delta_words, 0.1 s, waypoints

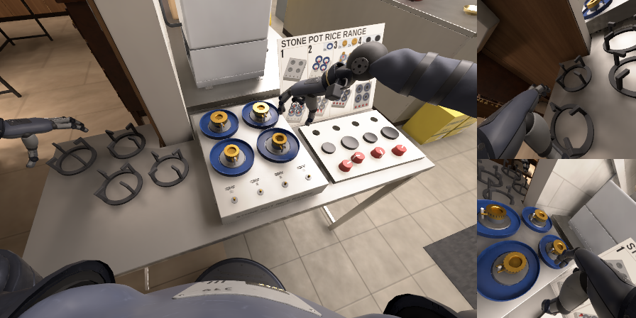R 175 394 445, -1 100 1, -79 -1 62, 74, tips 15 2 124, 23 91 125, 6 91 126, -10 40 66, -22 39 59. L -549 455 363, 1 100 0, -53 1 -85, 96, tips 15 35 107, 21 -129 108, 4 -129 109, -12 -130 106, -31 -124 84. Base. Camera 524, 0 82 58, 100 0 0

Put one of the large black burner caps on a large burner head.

R right 75 down 9 near 7 cw 1 open 1t500500500i501501501m500500500r500500500l501500499 L right 0 tipaway 0t501500500i501500500m500501501r500500500l500500500 B500500500
